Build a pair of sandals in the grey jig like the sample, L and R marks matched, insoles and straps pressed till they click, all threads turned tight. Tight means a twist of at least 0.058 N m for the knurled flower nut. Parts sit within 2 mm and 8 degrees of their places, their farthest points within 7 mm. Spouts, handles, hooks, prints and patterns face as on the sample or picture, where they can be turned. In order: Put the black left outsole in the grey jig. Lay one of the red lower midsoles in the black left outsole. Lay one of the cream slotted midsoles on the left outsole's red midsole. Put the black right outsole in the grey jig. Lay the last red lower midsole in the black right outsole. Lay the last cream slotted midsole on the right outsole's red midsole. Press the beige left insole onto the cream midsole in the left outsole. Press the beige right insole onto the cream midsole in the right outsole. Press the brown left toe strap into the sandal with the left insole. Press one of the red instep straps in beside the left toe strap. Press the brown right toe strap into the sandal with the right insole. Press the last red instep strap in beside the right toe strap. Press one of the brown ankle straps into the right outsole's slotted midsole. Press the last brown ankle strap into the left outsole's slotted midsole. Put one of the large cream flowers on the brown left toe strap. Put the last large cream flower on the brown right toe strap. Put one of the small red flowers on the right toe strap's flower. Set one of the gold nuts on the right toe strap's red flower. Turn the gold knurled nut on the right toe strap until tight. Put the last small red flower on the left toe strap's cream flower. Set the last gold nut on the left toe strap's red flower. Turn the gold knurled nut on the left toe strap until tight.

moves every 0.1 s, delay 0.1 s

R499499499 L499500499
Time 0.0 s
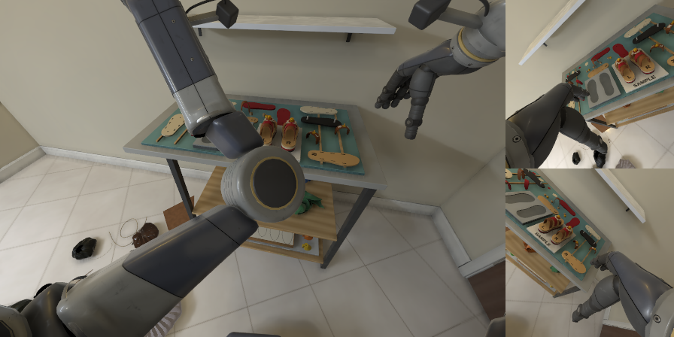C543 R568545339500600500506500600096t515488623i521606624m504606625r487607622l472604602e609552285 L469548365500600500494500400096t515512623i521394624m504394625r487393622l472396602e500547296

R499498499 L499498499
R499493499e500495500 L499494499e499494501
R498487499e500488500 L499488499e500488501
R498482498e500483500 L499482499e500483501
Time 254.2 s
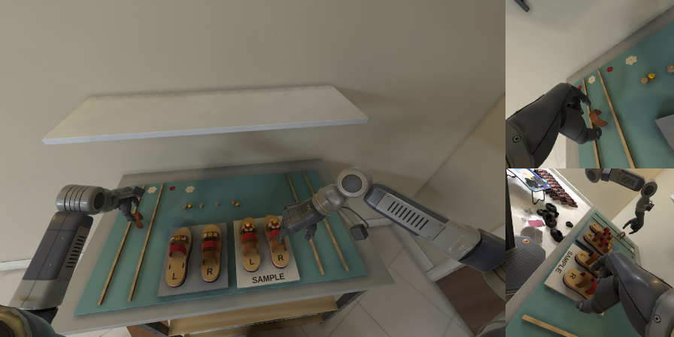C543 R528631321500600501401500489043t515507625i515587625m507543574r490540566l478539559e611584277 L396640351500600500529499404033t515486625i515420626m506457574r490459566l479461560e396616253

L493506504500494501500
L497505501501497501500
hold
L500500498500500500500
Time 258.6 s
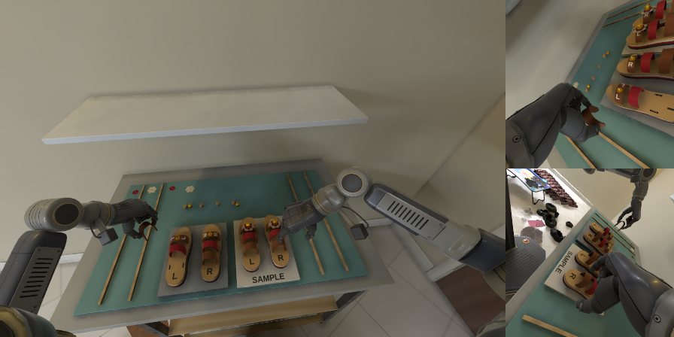C543 R528631321500600501401500489043t515507625i515587625m507543574r490540566l478539559e611584277 L418634331500600500446500416021t515479624i515430625m506455563r490458556l478458551e392613240

L517490484500518500500
L517490484500518500500
L517491485500518500500
L516493485500518499500
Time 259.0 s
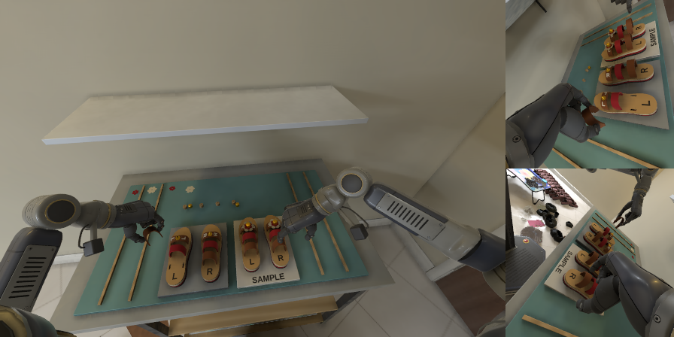C543 R528631321500600501401500489043t515507625i515587625m507543574r490540566l478539559e611584277 L425629324499600500425500434021t515479624i515430625m506455563r490458556l478458551e390611241

L516495484500518499500
L517496484500518500500e494494506
L517499485499519500500
L516504485499519500500
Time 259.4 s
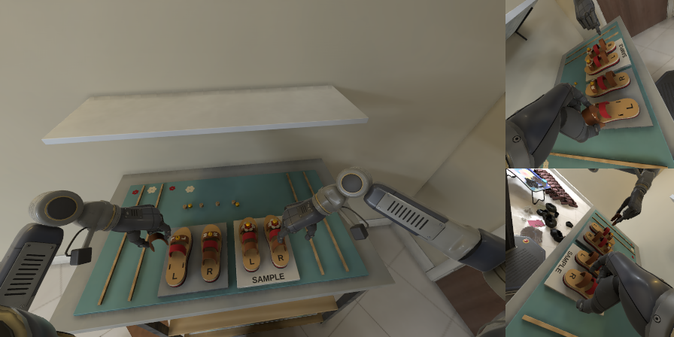C543 R528631321500600501401500489043t515507625i515587625m507543574r490540566l478539559e611584277 L432627318500600501410500457021t515479624i515430625m506455563r490458556l478458551e389609243

L516512485500517500500
L515518486500516500500
L512521489500513500500
L509522492500509500500
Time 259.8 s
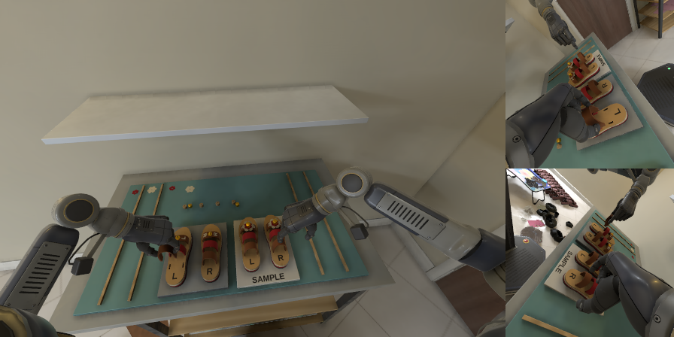C543 R528631321500600501401500489043t515507625i515587625m507543574r490540566l478539559e611584277 L439633312500600500402500482021t515479624i515430625m506455563r490458556l478458551e389610244

L505517495500505500500
L502510497
hold
L500501499
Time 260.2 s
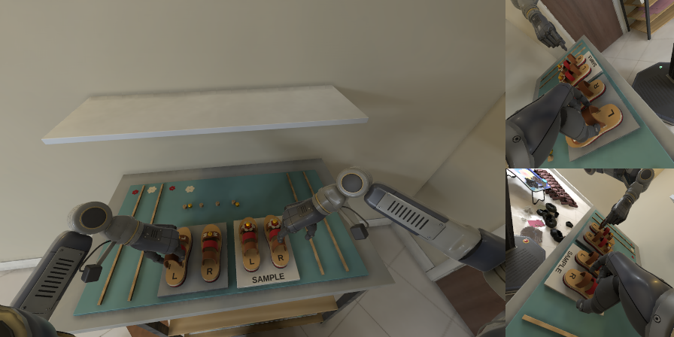C543 R528631321500600501401500489043t515507625i515587625m507543574r490540566l478539559e611584277 L441640310500600500401500488021t515479624i515430625m506455563r490458556l478458551e392613242

hold
hold
hold
L500499499
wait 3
L501500500
L502501500
L502502500
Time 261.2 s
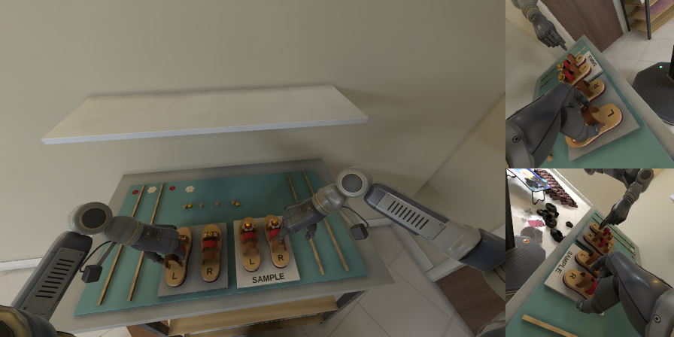C543 R528631321500600501401500489043t515507625i515587625m507543574r490540566l478539559e611584277 L441640311500600500401500488021t515479624i515430625m506455563r490458556l478458551e392613242

L501503499
L500503499
L500502499
L500503499
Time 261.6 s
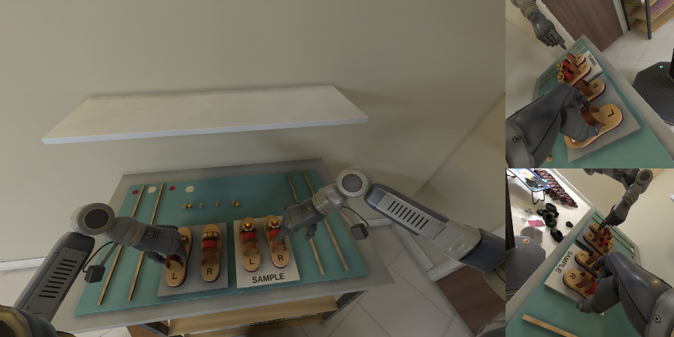C543 R528631321500600501401500489043t515507625i515587625m507543574r490540566l478539559e611584277 L441641311500600500401500488021t515479624i515430625m506455563r490458556l478458551e393613242

L500505499e500499498
L500506499e500499498
L500505499
L501503499
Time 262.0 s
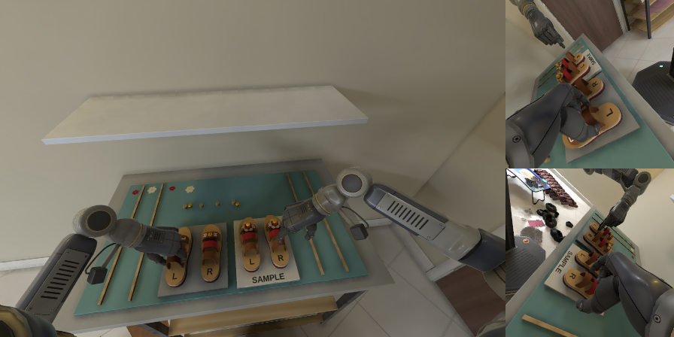C543 R528631321500600501401500489043t515507625i515587625m507543574r490540566l478539559e611584277 L441644311500600500401500488021t515479624i515430625m506455563r490458556l478458551e393613241

hold
hold
hold
L500502499t503471491i504526491r500499500
L500504499t504465488i505532488
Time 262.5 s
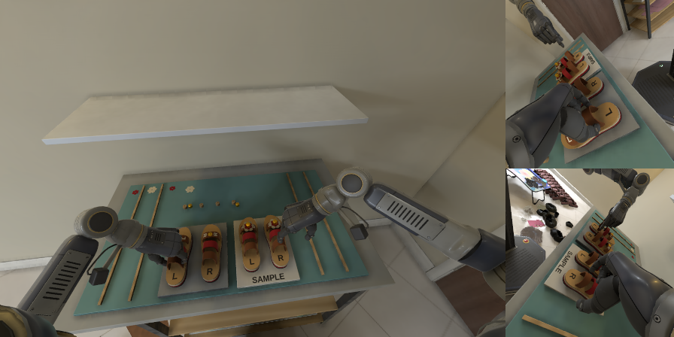C543 R528631321500600501401500489043t515507625i515587625m507543574r490540566l478539559e611584277 L441645311500600500401500488021t515479624i515430625m506455563r490458556l478458551e393614241

L500505499t504464487i504533487
L500507499i506533487
L500509499
L500511499
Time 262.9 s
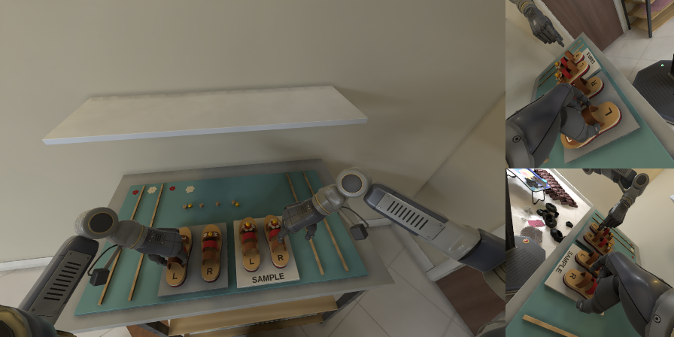C543 R528631321500600501401500489043t515507625i515587625m507543574r490540566l478539559e611584277 L441645311500600501401500488020t515478624i516430625m506455563r490457556l478458551e393614241

hold
hold
hold
L500506500t502481496i503518496
L500503500t499500500i500500501
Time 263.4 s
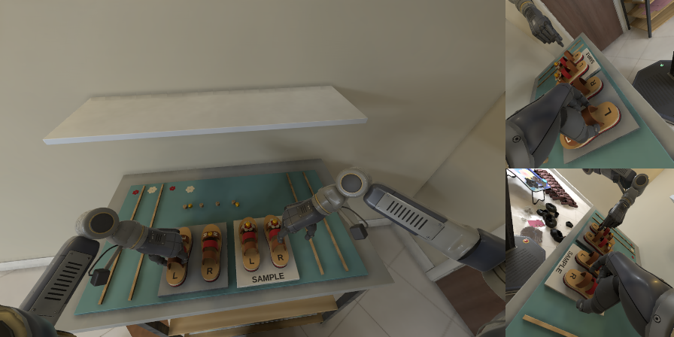C543 R528631322500600501401500489043t515507625i515587625m507543574r490540566l478539559e611584278 L441646311500600501401500488021t515478624i514430625m506455563r490457556l478458551e393614242

L500500500t500501500i500499500
L500497499
Lt500500499i500499500
Lt500501500i500498500
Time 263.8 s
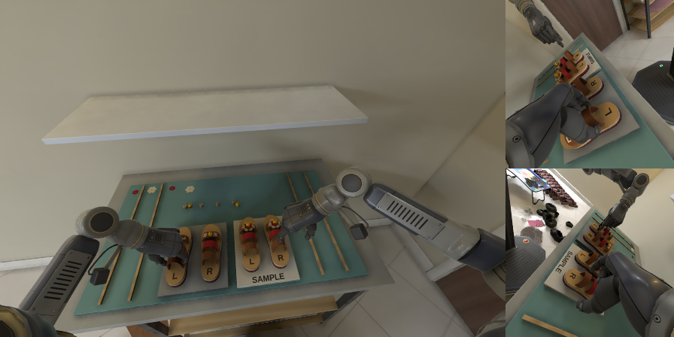C543 R528631321500600500401500489043t515507625i515587625m507543574r490540566l478539559e611584277 L441645311500600500401500488024t515481624i514428625m506455563r490457556l478458551e393614241

Lt500507500i500492500m500501504r500502503l500501503
L500499499m500502507r500503504
Lt500504500m500502507r500502506l501502506
Lm500500506l501501503
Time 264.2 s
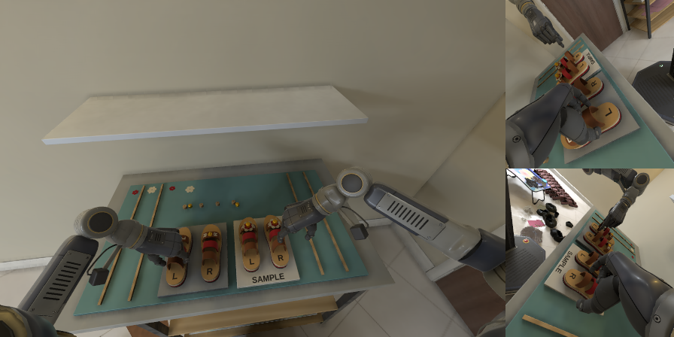C543 R528631321500600501401500489043t515507625i515587625m507543574r490540566l478539559e611584277 L441644311500600500401500488032t515486624i514422625m506457567r490459559l478459553e393614241

Lt500499500m500499505l500500503
Li501500500r500500502l500500502
Lr500500502
Lr500500502
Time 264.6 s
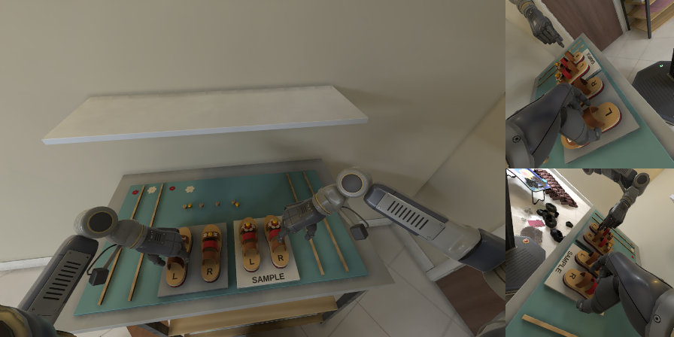C543 R528631321500600501401500489043t515507625i515587625m507543574r490540566l478539559e611584277 L441644311500600500401500488033t515486624i515420625m506457574r490460564l478460558e393614241

Lr500500502l501500501
hold
L500499499
L500495499l500501501
L500489499
L500482499
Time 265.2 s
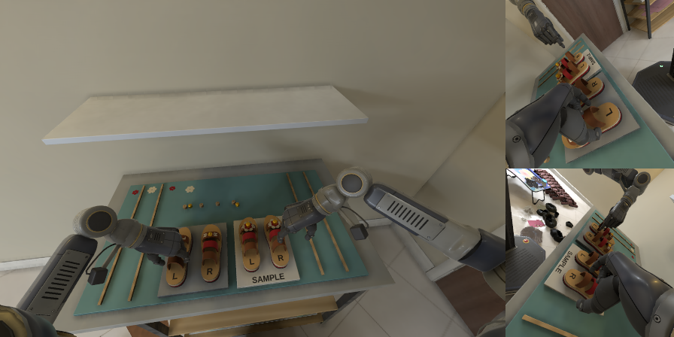C543 R528631321500600501401500489043t515507625i515587625m507543574r490540566l478539559e611584277 L441643311500600500401500488033t515486624i515420625m506457574r490460566l479461559e393614241

L500478499
L501481499
L501486499
L500493499
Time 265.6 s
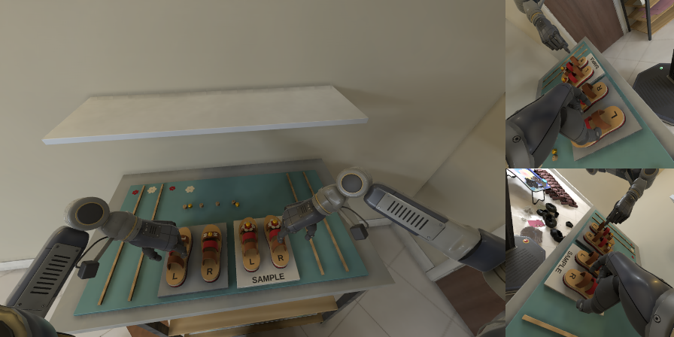C543 R528631321500600501401500489043t515507625i515587625m507543574r490540566l478539559e611584277 L441635311500600500401500488033t515486624i515420625m506457574r490460566l478461560e391611244

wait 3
Lt500501501i499499501
Lt500506501i499492501
Lt500515501i499483500
Lt501521499i501479498
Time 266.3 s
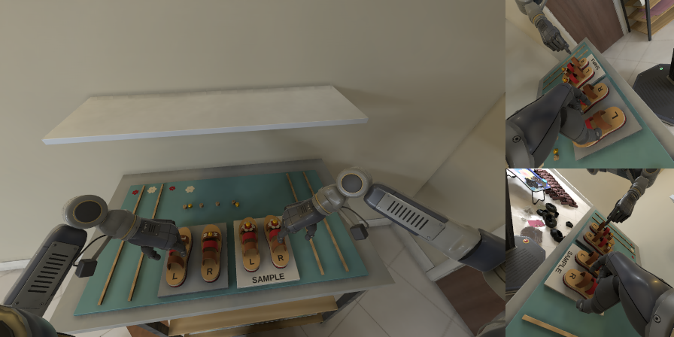C543 R528631321500600501401500489043t515507625i515587625m507543574r490540566l478539559e611584277 L441634311500600500401500488037t515488625i515417626m506457574r490460566l478461560e390611245

Lt501519498i501483497
hold
hold
hold
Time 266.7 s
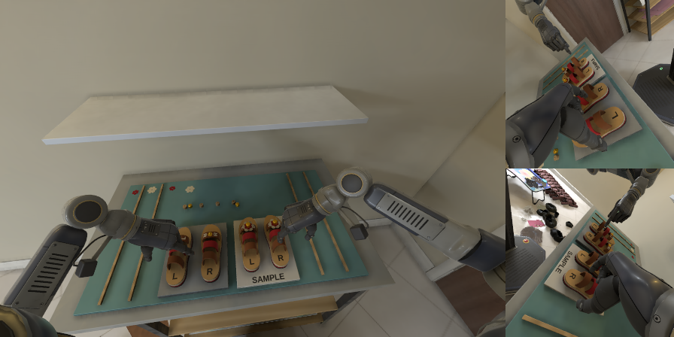C543 R528631321500600501401500489043t515507625i515587625m507543574r490540566l478539559e611584277 L441634311500600500401500488070t515511623i515395624m506457574r490460566l478461560e390611245

hold
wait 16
L500495499
L500491499t500496501i500510502
L499486501500499500500t500489501i500518498
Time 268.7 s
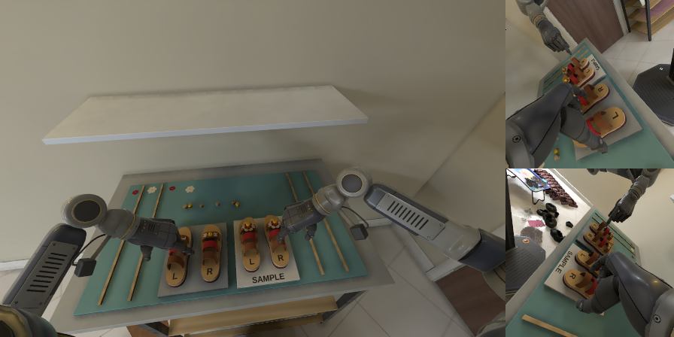C543 R528631321500600501401500489043t515507625i515587625m507543574r490540566l478539559e611584277 L441633311500600500401500488071t515512623i515395624m506457574r490460566l478461560e390611245

L498483503500497500500t500486501i500517496
L494485509500494500500t499488498i500514487e492491508
L489491516500490500500t499490492i501512485e493492507
L485500523500486500500t500488485e497497505
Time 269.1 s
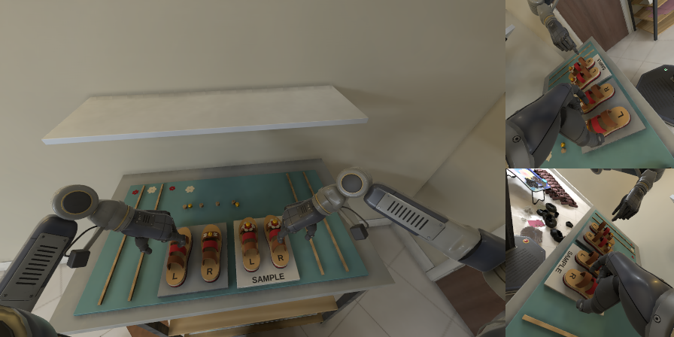C543 R528631321500600501401500489043t515507625i515587625m507543574r490540566l478539559e611584277 L439627314500600500402500481043t515496623i515419615m506457574r490460566l478461560e387608248

L482507527500483500500t501490485i501502495e501501504
L481510529501482500500t500493494i500501499e502502504
L480511530501482500500t500492499i501508498m500500498r500500498l501499498e502502505
L480512531501482500500t500498498i500501500m500500501r501500500l501500500e502502507
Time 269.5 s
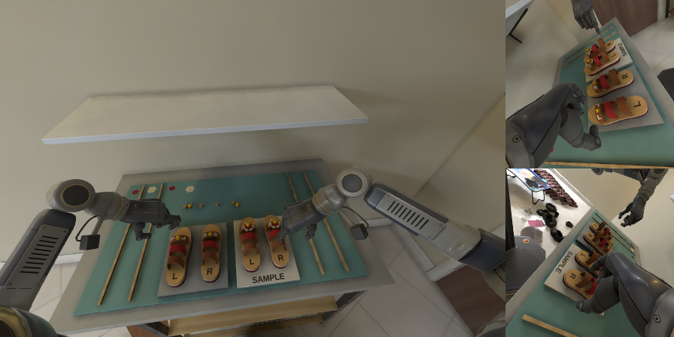C543 R528631321500600501401500489043t515507625i515587625m507543574r490540566l478539559e611584277 L431630326500600500410500457028t516484609i516424607m506457574r490460566l478461560e387607250

L480512531500481500500t501494497i501505499m500500499r500500499l500500499
L480511530500481500500t500503497i499496501m500500501r500500501l500500501
L481510530501481501500t500502499
L481510530501482501500
